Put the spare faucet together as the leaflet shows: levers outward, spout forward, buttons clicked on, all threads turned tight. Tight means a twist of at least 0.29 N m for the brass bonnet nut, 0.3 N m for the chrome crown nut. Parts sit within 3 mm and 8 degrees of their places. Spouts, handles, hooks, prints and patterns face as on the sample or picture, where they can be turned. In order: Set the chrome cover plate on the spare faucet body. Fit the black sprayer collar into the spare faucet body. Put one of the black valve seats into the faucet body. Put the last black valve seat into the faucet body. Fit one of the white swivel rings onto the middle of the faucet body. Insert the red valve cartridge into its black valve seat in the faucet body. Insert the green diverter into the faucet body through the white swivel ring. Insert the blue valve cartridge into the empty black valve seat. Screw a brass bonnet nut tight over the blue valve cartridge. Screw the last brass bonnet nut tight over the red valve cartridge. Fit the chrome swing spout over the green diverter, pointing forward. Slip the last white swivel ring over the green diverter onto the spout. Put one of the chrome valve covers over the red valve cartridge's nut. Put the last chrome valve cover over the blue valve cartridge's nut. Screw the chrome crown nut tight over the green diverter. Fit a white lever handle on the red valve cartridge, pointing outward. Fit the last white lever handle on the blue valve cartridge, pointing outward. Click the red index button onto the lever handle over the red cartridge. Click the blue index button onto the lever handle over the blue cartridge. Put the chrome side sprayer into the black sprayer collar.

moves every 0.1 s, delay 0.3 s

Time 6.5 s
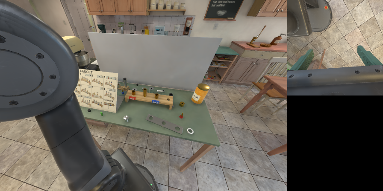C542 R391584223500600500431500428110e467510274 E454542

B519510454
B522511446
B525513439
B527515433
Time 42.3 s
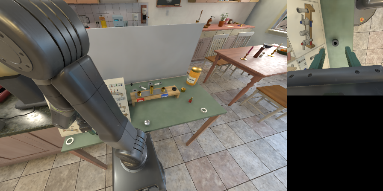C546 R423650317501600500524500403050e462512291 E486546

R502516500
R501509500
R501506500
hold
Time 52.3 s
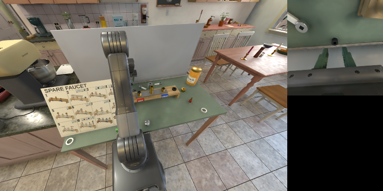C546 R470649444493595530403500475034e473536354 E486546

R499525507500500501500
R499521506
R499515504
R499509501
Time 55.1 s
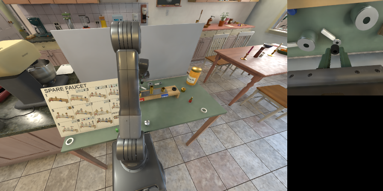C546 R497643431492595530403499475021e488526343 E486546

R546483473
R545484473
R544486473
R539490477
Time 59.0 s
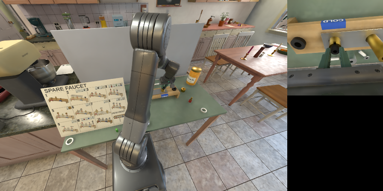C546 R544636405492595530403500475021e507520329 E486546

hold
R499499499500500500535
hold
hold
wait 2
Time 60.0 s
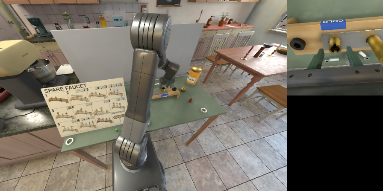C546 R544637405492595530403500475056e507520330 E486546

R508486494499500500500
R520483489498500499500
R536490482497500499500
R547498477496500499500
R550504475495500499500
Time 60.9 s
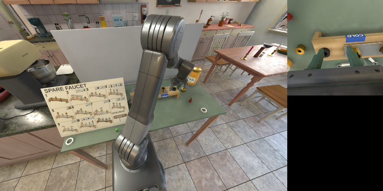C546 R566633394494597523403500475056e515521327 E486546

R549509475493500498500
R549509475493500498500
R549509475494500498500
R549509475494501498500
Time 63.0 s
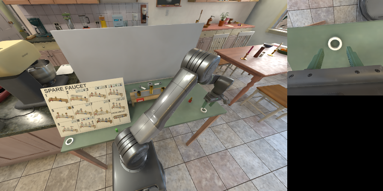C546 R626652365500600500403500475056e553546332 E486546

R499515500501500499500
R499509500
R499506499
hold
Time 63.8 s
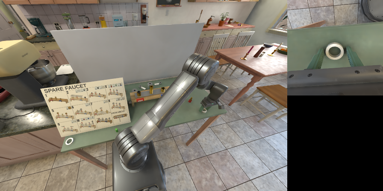C546 R626666365500600500403500475056e557551335 E486546

R499500499500500500460
hold
hold
R499499500500500500460
R499499500500500500490
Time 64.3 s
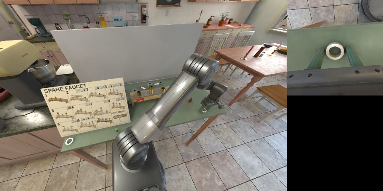C546 R626666365500600500403500475050e557551335 E486546

R499499500500500500490
R498493500500500500490
R496482500
R486473503
R470470509
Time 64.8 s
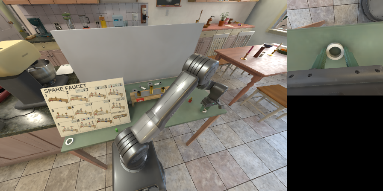C546 R626666365500600500403500475042e557551335 E486546

R458471514
R453475515
R452479515
R452481515
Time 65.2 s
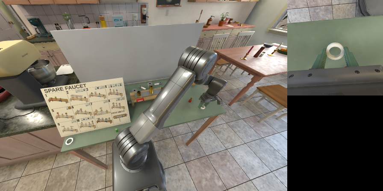C546 R619656367500600500403500475042e550544334 E486546

R452482515
R451482515
R451482515
R451482515
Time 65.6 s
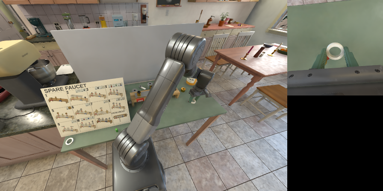C546 R599647374501600500403501475042e536533333 E486546

R451483515
R451483515
R451482515
R451482515
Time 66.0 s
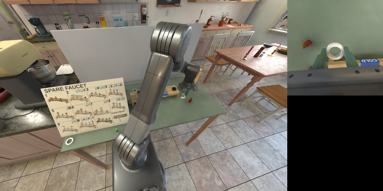C546 R576638382501600500403501475042e522526331 E486546

R451482515
R451483515
R451483515
R451483515
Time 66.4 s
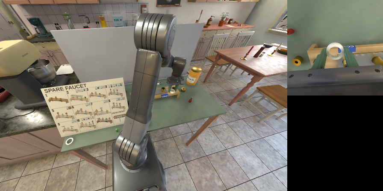C546 R558632388501600500403501475042e510520328 E486546

R451485514
R452487514
R458491512
R467496510
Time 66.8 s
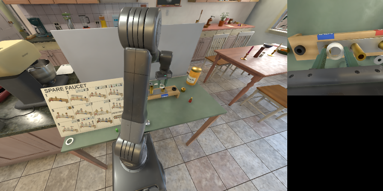C546 R535624395501600500403501475042e500517325 E486546

R479500506
R490502503
R497502500
hold
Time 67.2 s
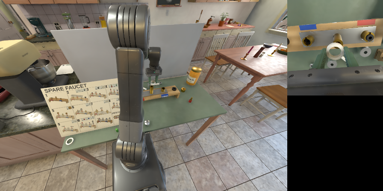C546 R519621400501600500403501475042e493516324 E486546

hold
hold
R499499499
R499500498
R501507494
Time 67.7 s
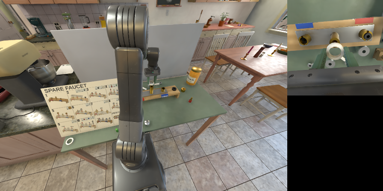C546 R517622401500600500403500475042e492516325 E486546

R502513490
R502512491
R501508495
R500505498
R500503499
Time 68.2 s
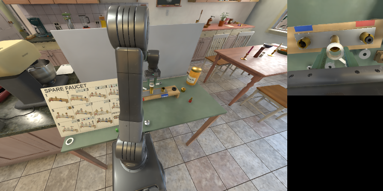C546 R518626399500600500403500475042e493516325 E486546

hold
R500501498
R499502499
R499502499
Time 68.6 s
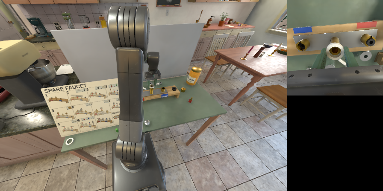C546 R518628398500600500403500475042e493517326 E486546

hold
hold
R500499499
hold
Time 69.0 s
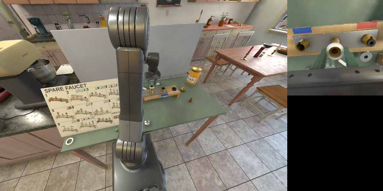C546 R518629398500600500403500475042e493517326 E486546

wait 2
R499503499
R499507499
R500510499
R500512499
R500517499
R499522499
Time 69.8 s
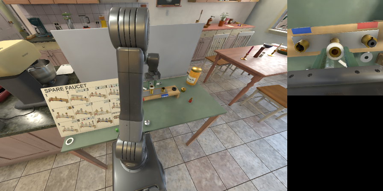C546 R518630398500600500403500475042e493517327 E486546

R499522499
R499518499
R500513499
R500509499
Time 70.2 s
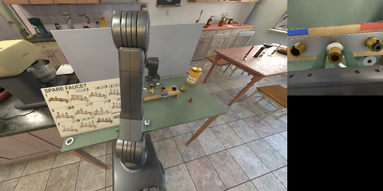C546 R518638398500600500403500475042e494519331 E486546

R499506499
R499503499
hold
hold
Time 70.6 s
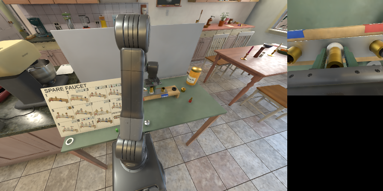C546 R518644398500600500403500475042e494521335 E486546

R500500499500499500512
hold
R500500499500500500500
hold
hold
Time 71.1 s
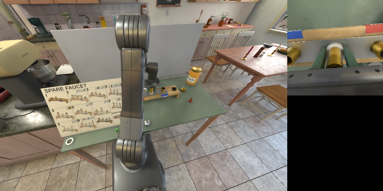C546 R518645398500600500403500475042e494522336 E486546

hold
R499492498
R499480499
R499466499
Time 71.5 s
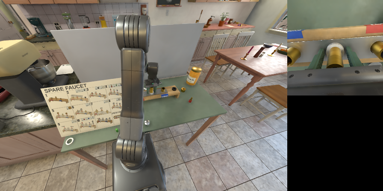C546 R518645398500600500403500475054e494522336 E486546

R500455499
R510457497500498500500
R529470496500493500500
R544487495500488500500
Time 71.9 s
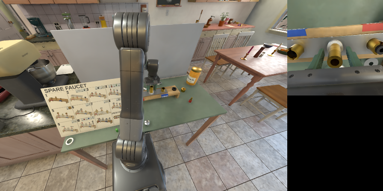C546 R518638398500600500403500475054e494519331 E486546

R551500494500485500500
R552507494500484500500
R551509494500483500500
R549510494500482499500
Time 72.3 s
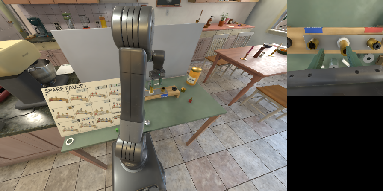C546 R529625397500600500406500465054e497517325 E486546

R546510494500481499500
R544510494500481499500
R544509495500481499500
R545509495500481499500
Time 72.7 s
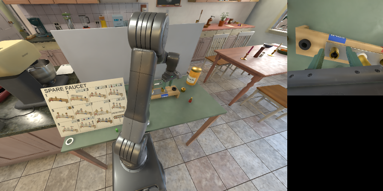C546 R548628395499600500416499446054e507520330 E486546

R545510495500482500500
R546511494500482500500
R548512494500482499500
R549513494500483499500
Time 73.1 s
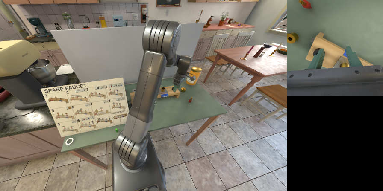C546 R568632393500600500434500424054e517525334 E486546

R547514495500485499500
R540515495500488500500
R530514496501491500500
R519511497501495499500
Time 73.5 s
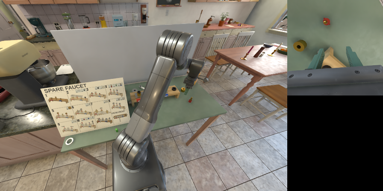C546 R591638391500600500460499409054e530533339 E486546

R508507498500498499500
R501503499
hold
hold
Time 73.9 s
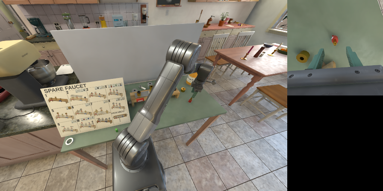C546 R605645390499600500473500404054e539541341 E486546

hold
R499505499500500500481
R499510499
R499515499
R499517499501500499500
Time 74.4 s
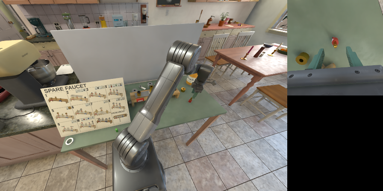C546 R605646390500600500473500404054e540541342 E486546

R499522499
R499526499
R499523499
R499515499
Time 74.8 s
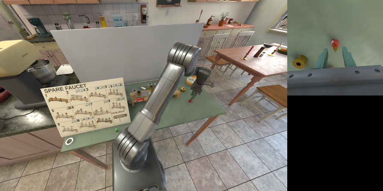C546 R605652389500600500473500404035e541544343 E486546

R499509499
R499506499
hold
hold
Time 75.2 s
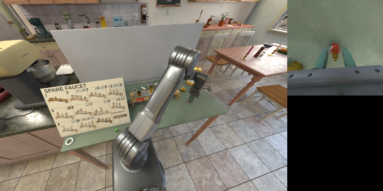C546 R605661389500600500473500404035e543548346 E486546

hold
R499499499500500500465
hold
hold
hold
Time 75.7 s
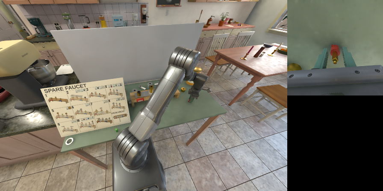C546 R605663389500600500473500404035e544549346 E486546

hold
hold
R498493499
R496481498500502500500
R484473496500505500500
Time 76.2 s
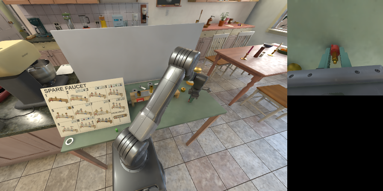C546 R605663389500600500473500404021e544549346 E486546

R467472493500510500500
R454475491500514500500
R449479490500517501500
R450483490500518501500
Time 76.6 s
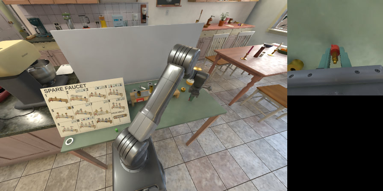C546 R604658389500600500471500404021e541544344 E486546

R452486490500519501500
R454488491500519500500
R456489493500519500500
R457489495500518501500
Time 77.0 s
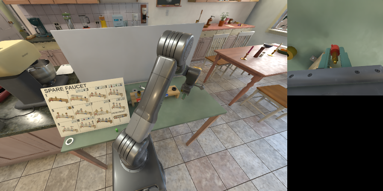C546 R582648385500600500448500414021e527531338 E486546

R458489496500519501500
R459489497500519500500
R459489498500519500500
R459490500500519501500
